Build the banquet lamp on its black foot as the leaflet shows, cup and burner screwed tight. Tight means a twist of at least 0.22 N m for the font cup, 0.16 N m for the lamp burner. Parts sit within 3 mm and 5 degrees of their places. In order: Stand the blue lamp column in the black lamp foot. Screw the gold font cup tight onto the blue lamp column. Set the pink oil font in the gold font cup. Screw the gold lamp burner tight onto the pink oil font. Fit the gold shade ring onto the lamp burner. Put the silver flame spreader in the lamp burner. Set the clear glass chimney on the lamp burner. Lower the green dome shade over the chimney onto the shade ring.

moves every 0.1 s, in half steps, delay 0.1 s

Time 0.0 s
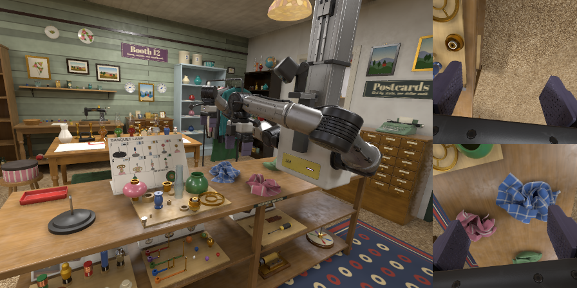C513 R490542550500600500450500586094e526526617 L523550446500600500551500414094e577516387

hold
R500498500 L500498500
R500490500e500490500 L500490500e500490500
R500480500e500478500 L500480500e500478500
R500470500e500468500 L500470500e500468500
R500462500e500462500 L500462500e500462500
R500452500e499456498 L500452500e500456500
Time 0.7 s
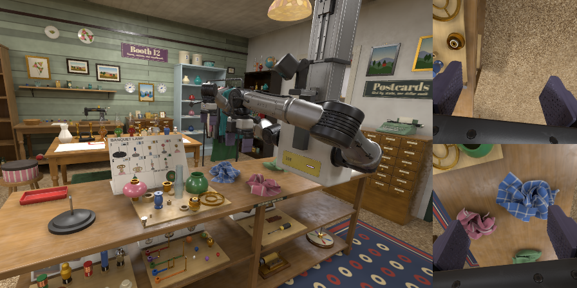C513 R490537550500600500450500586094e526519617 L523545447500600500551500414094e577510387

R500444500e499450498 L500446500e501452502
R500448500e499452498 L500448500e501454502
R500456500e500456500 L500454500e500456500
R500460500e500458500 L500460500e500458500
R500458500e500458500 L500460500e500458500
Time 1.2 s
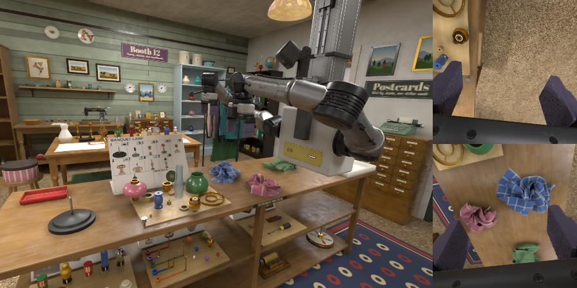C513 R490524550500600500450500586094e526507617 L523531446500600500551500414094e577497387

R500460500e500460500 L500460500e500460500
R500460500e500460500 L500458500e500460500
R500460500e500460500 L500460500e500460500
R500460500e500460500 L500462500e500460500
R500460500e500460500 L500460500e500460500
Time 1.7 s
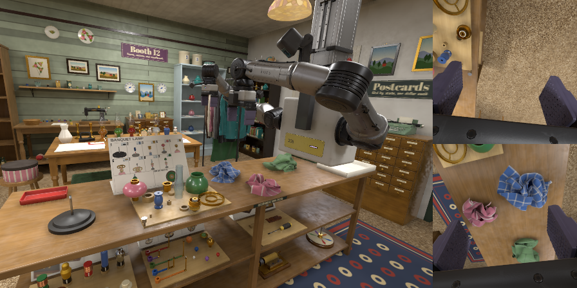C513 R490512550500600500450500586094e526496617 L523520446500600500551500414094e577486387

R500462500e500460500 L500460500e500460500
R500460500e500460500 L500460500e500460500
R500462500e500462500 L500462500e500462500
R500462500e500462500 L500462500e500462500
R500462500e500462500 L500462500e500462500
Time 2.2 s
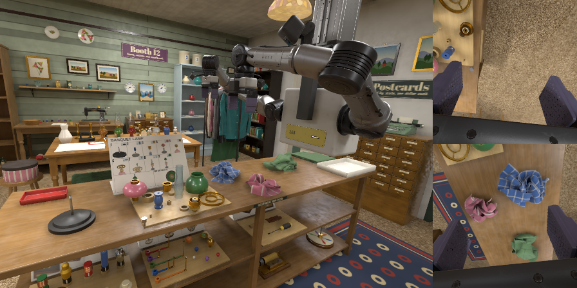C513 R490502550500600500450500586094e526485617 L523509446500600500551500414094e577476387

R500462500e500462500 L500462500e500462500
R500462500e500462500 L500462500e500462500
R500462500e500462500 L500462500e500462500
R500462500e500462500 L500464500e500462500
R500464500e500462500 L500464500e500462500
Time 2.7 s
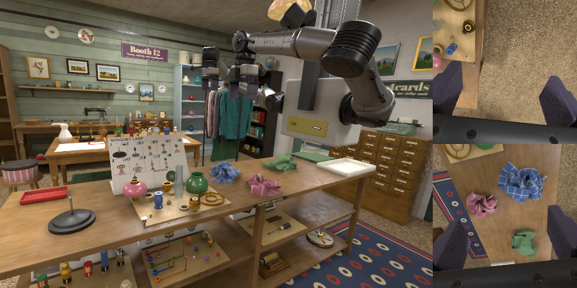C513 R490493550500600500450500586094e526477617 L523500446500600500551500414094e577467387

R500468500e500464500 L500466500e499464498
R500476500e499470502 L500474500e499468496
R500486500 L500486500e499480498
hold
hold
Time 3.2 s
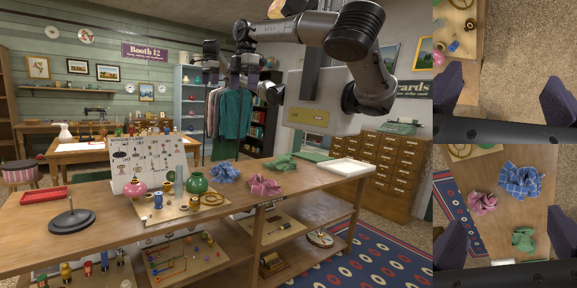C513 R490485550500600500450500586094e526469617 L523493447500600500551500414094e577459387

hold
hold
hold
B501500499
B503500494
B506500485
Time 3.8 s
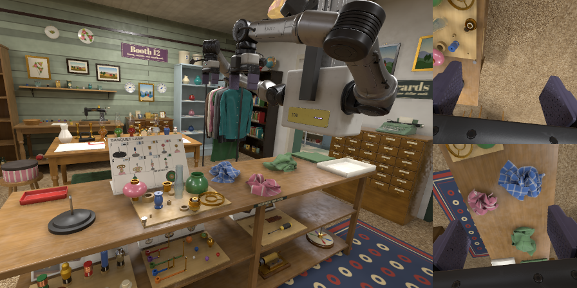C513 R490485551500600500450500587094e526469617 L522493447500600500550500413094e576459387

B510500476
B514500468
B517501460
B521502452
B525502445
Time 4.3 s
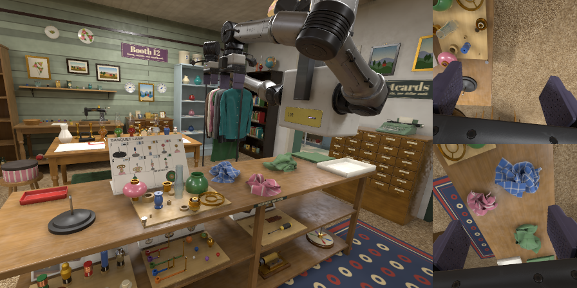C513 R491485563500600500462500592094e535469625 L509493456500600500538500408094e555459389

B528504438
B531506433
B533507428
L498500501 B535510425
B536513422
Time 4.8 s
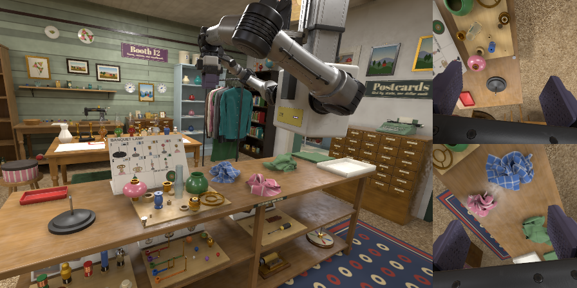C513 R497485584500600500487500599094e556469632 L487493476500600500513500401094e514459399

B537515419
B536518418
B535521417
B534522418
B532523420
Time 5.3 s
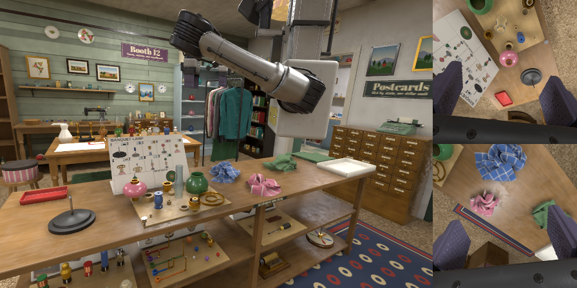C513 R512485599500600500518500598094e583469627 L469493499500600500483500402094e472459418

B529524423
B525525426
R500500500 B522524430
B519522435
B515521442
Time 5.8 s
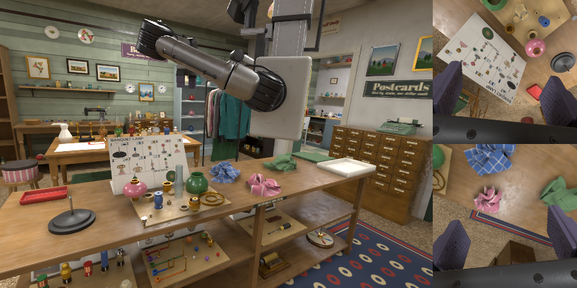C513 R531485603500600500544500590094e607469611 L463493519500600500457500410094e444459440

B513519449
B511517456
B507514464
B505510472
B504507480
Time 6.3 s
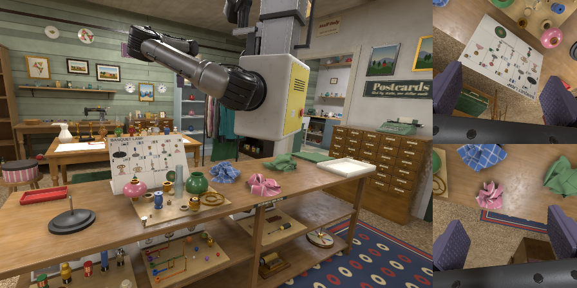C513 R545485601500600500557500582094e620469597 L464493528500600500443500418094e433459454

B502504489
hold
hold
hold
hold
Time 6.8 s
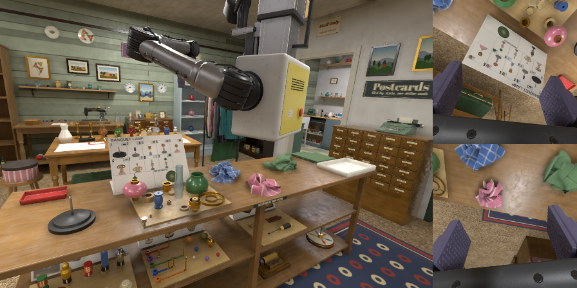C513 R546485601500600500559500581094e622469595 L465493530500600500442500419094e432459456

hold
L497516490500500500468
L492536480500498500500
L486560467500496500500
L483578457500494500500
L480590450500492500500
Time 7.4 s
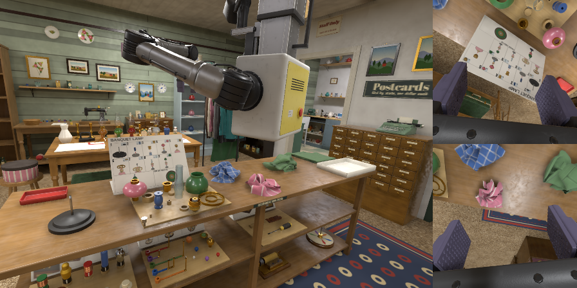C513 R546485601500600500559500581094e622469595 L462502524500600500443500418074e427465449

L479594446500492500500
L479594446500490500500e473548446
L479594446500490500500e477546446
L478594448500490500500e482544449
L478596448499490498500
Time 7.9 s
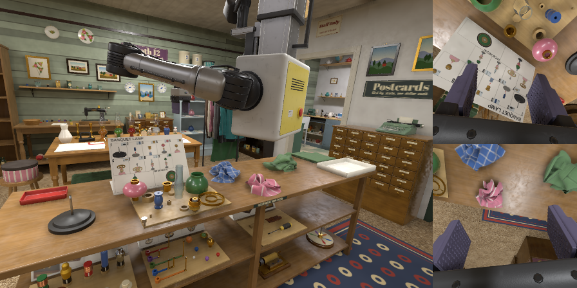C513 R546485601500600500559500581094e622469595 L457528510500600500451500413062e420479435

L477594446500490500500
L479594446500488500500
L480594448500488500500
L478594448498490501500
Re500498500 L478594448498490501500e500546452
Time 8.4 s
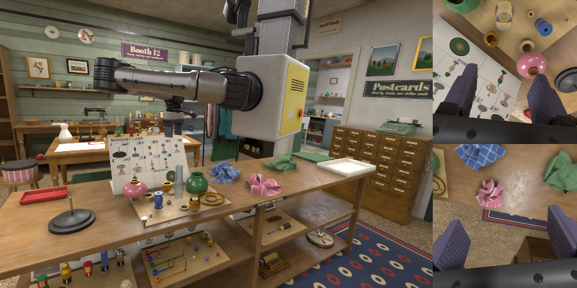C513 R546485601500600500559500581094e622469595 L451554496500600500460500408062e417494421

L480596448500490500500e501542449
L480596448500490500500
L480596448500490500500
L478594450500490500500
L478594450500490500500
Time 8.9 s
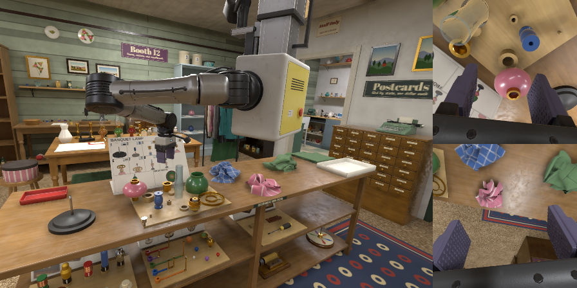C513 R546485601500600500559500581094e622469595 L445580481500600500468500405062e419506408

L482592453501492502500e511538467
L485584459501494502500e509532476
L489564472500496500500
L493542483
L496520493500498500500
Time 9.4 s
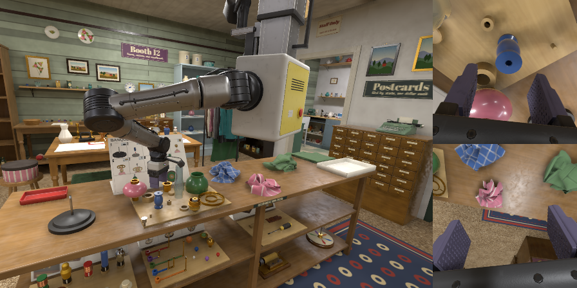C513 R546485601500600500559500581094e622469595 L441600471500600500474500403062e421514403

hold
hold
L500500500
L500504500
L502518499
L504534501
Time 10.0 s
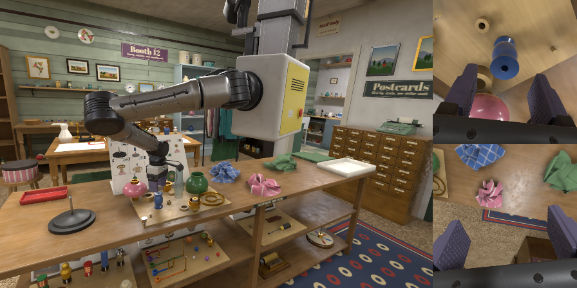C513 R546485601500600500559500581094e622469595 L441604471500600500475500403062e422516403

L502550501
L502558501502500501466
L500552500
L500536500500500500500e504516511
L498518501e500504513
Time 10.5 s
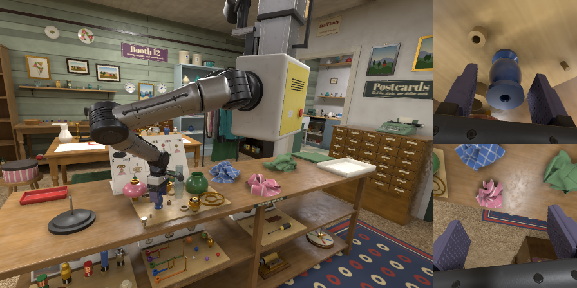C513 R546485601500600500559500581094e622469595 L441617470500600500475500403062e423524406

hold
hold
hold
hold
hold
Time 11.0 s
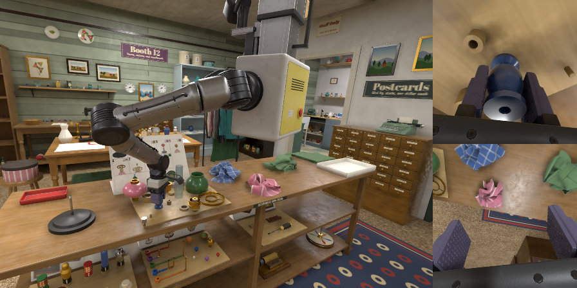C513 R546485601500600500559500581094e622469595 L441618471500600500475500403039e423524407

L500482500
L495464497
L474450489
L452444481
L431444471
